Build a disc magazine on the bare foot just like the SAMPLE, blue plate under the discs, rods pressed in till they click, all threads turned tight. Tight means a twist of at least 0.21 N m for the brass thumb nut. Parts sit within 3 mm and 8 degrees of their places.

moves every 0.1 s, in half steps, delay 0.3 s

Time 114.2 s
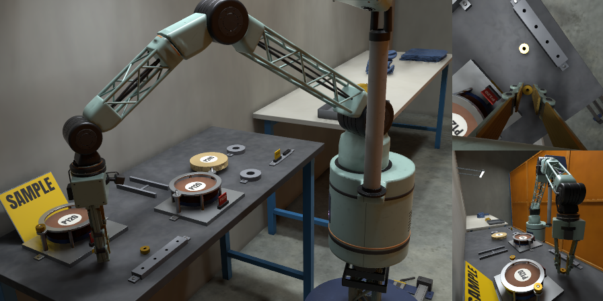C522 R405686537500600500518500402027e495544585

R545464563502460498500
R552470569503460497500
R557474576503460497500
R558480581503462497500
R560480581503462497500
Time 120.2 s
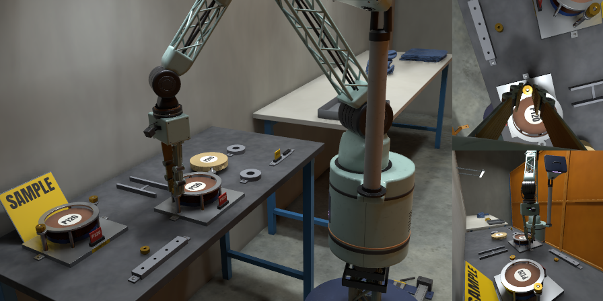C522 R451671600500600500447500585027e528500623

R502502500500500498511
hold
hold
R502502498500500500500
hold
R500498500
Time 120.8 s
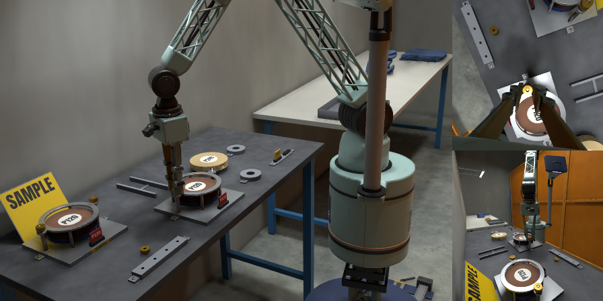C522 R451671600501600500451500587031e528500623

R500498502500494500500
R500500500500474500500
R500500500500452500500
R500500500500432500500
R500500500500420500500
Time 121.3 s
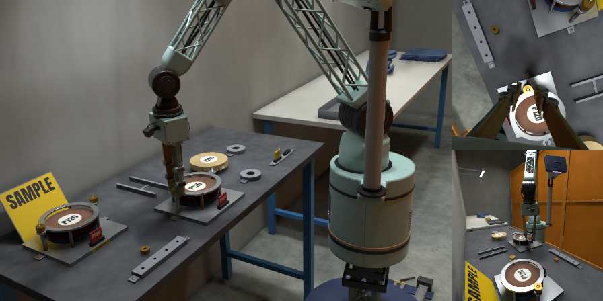C522 R451671600500600500448500586038e528500623

R500500500500414500500
R500500500500414500500
R500500500498414500500
R500500500498414500500
R500500500500416500500
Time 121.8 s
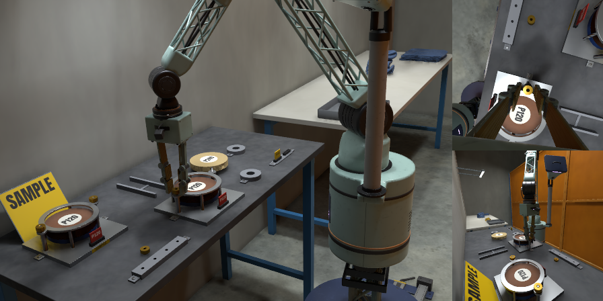C522 R451671600500600500407500536038e528500622

R500500500500414500500
R500500500500414500500
R500500500500414500500
R500500500500416500500
R500500500500416500500
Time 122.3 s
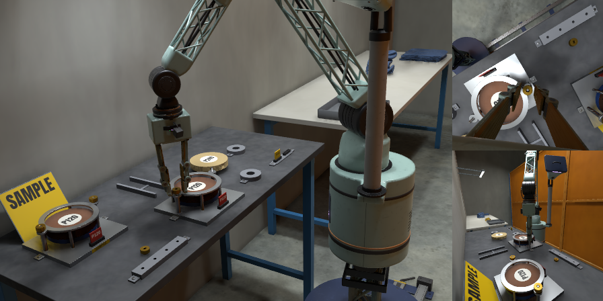C522 R451671600500600500408500461038e528500623

R500500500500414500500
R500500500500414500500
R500500500500414500500
R500500500500416500500
R500500500500416500500
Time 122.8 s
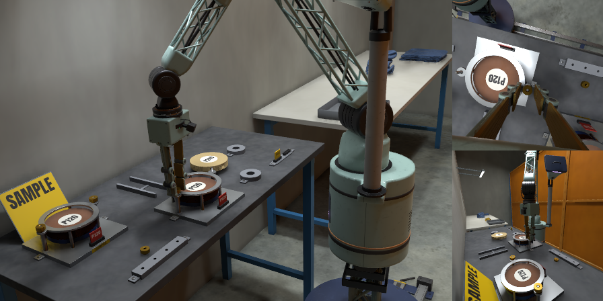C522 R451671600500600500462500408038e528500623

R500500500500414500500
R500500500500414500500
R500500500500414500500
R500500500500416500500
R500500500500416500500
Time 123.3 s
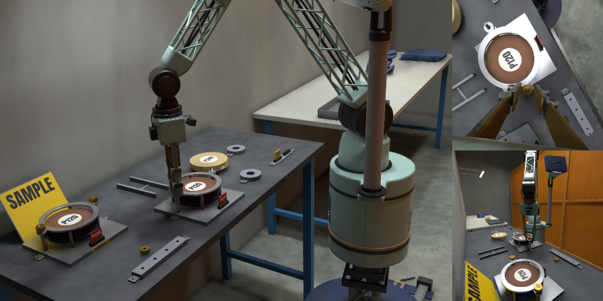C522 R451671600500600500537500407038e528500623

R500500500500414500500
R500500500500414500500
R500500500500416500500
R500500500500414500500
R500500500500414500500
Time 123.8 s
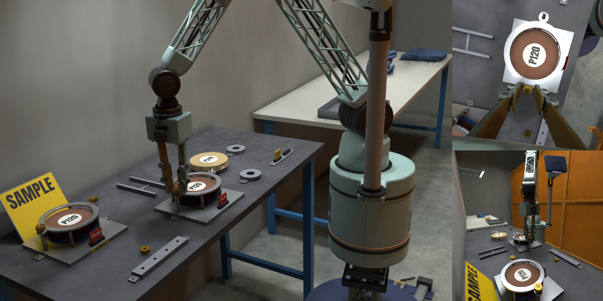C522 R451671600500600500591500459038e528500623

R500500500500414500500
R500500500500416500500
R500500500500416500500
R500500500500414500500
R500500500498414500500
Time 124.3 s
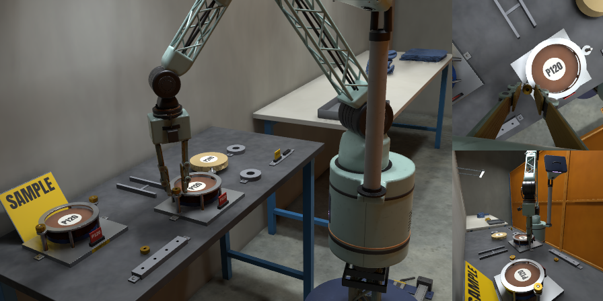C522 R451671600500600500594500534038e528500622

R500500500498416500500
R500500500500416500500
R500500500500416500500
R500500500500424500500
R500500502500440500500
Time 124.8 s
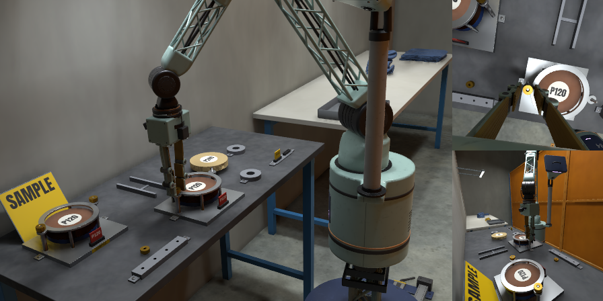C522 R451671600500600500544500590038e528500623

R500498500500466500500
R500500500500488500500
hold
hold
R500500500500500500474
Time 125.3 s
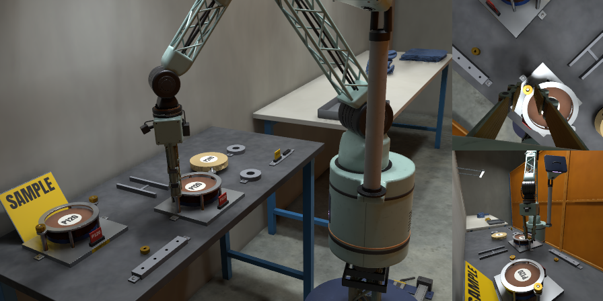C522 R451671600500600500494500600038e528500623

hold
hold
hold
hold
hold
R500500500500504500500
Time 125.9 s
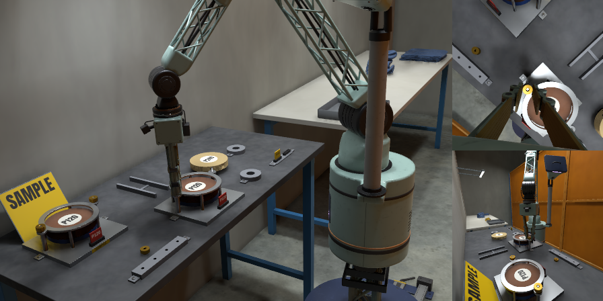C522 R451671600500600500494500600027e528500623

R500500500500524500500
R500500500500548500500
R500500500500568500500
R500500500500578500500
R500500500500584500500
R500500500500586500500
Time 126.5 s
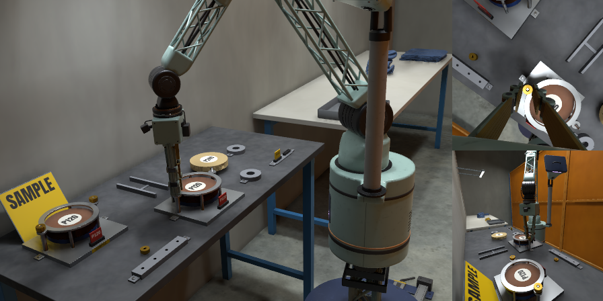C522 R451671600500600500510500599027e528500623

R500500500500586500500
R500500500500586500500
R500500500500586500500
R500500500500584500500
R500500500500584500500
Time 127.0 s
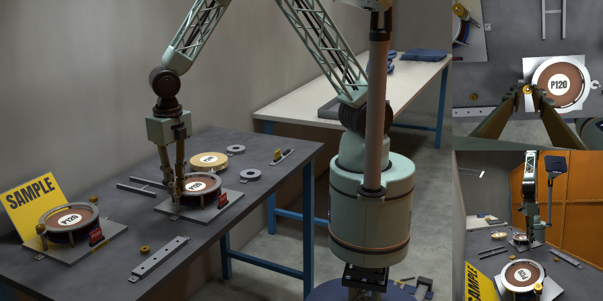C522 R451671600500600500575500566027e528500623

R500500500500586500500
R502500500500586500500
R502500500500586500500
R502500500500586498500
R502500500500584498500
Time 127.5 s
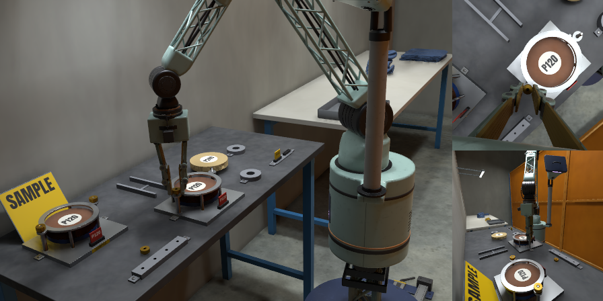C522 R451671600500600500600500495027e528500623

R502500500500584500500
R502500500500586500500
R502500500500586498500
R502500500500586498500
R504500501500586500500
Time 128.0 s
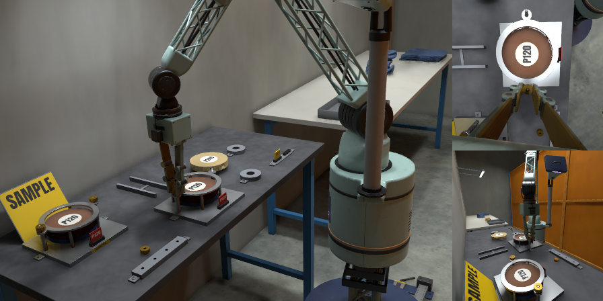C522 R451671600500600500569500427027e528500623

R504500501500586500500
R502500498500586498500
R502502498498584498500
R502502498498586500500
R502502498500586500500
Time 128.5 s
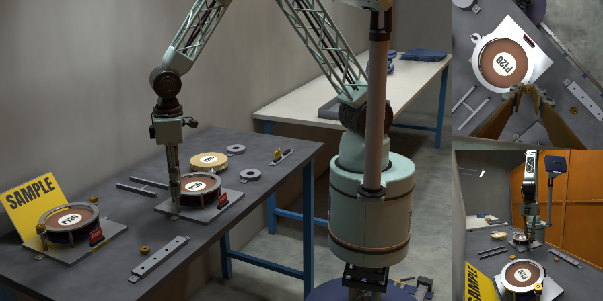C522 R450671600499600500498500400027e528500623

R502500498500586498500
R502500498498584500500
R502500498498586500500
R502500498498586500500
R502500498500586500500
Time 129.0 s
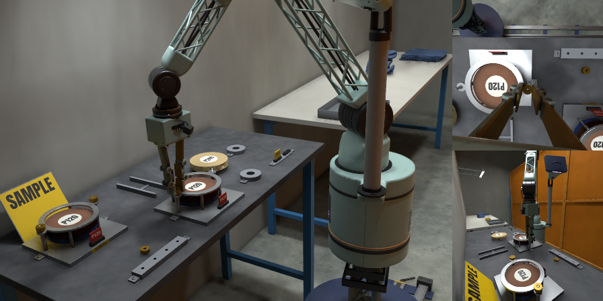C522 R451671600500600501429500430027e528501622

R502500498500586500500
R500500498498584500500
R500500498498584500500
R500500498498586500500
R500500498500586500500
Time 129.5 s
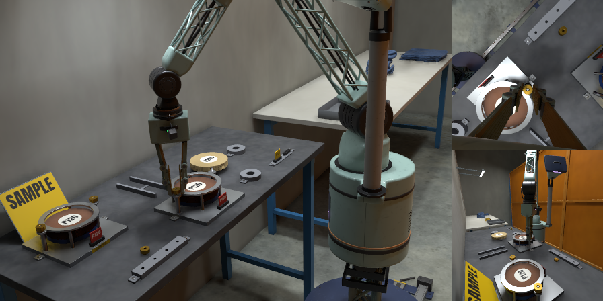C522 R451671600500600501400500499027e528500622

R500500498500584500500
R500500498500576500500
R500500498500562500500
R500500498498538500500
hold
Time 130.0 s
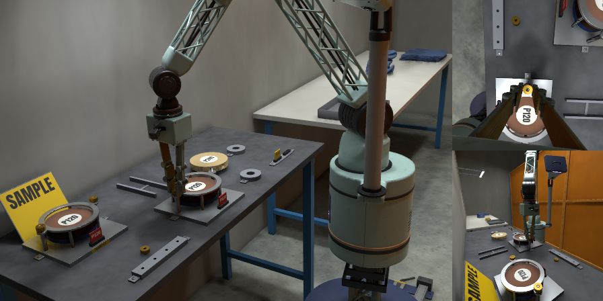C522 R451672600500600500427500569027e528500622

hold
R500500498500500500511
hold
hold
hold
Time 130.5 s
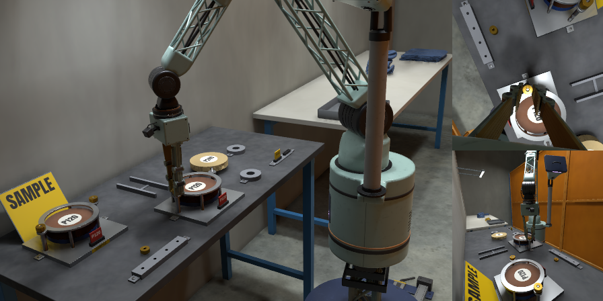C522 R451672600500600500451500587027e528501623

R500500500500496500500
R500500500500478500500
R500500500500456500500
R500500500500434500500
R500500500498420500500
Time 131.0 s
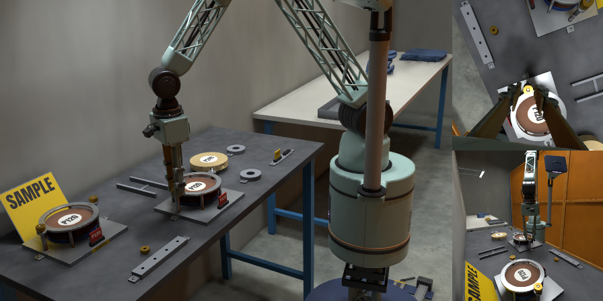C522 R451672600500600500451500587038e528501622

R500500500498414500500
R500500502500416500500
R500500500500416500500
R500500500500414500500
R500500500500414500500
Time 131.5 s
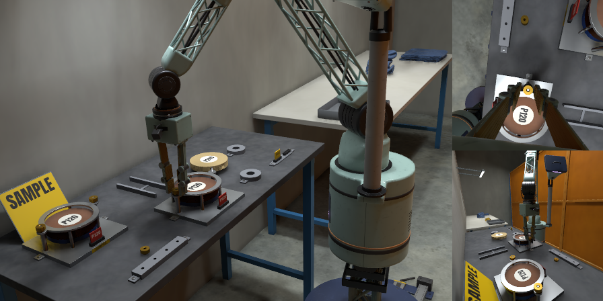C522 R451672600500600500411501546038e528501623

R500500500500414500500
R500500500500414500500
R500500500500414500500
R500500500500414500500
R500500500500416500500
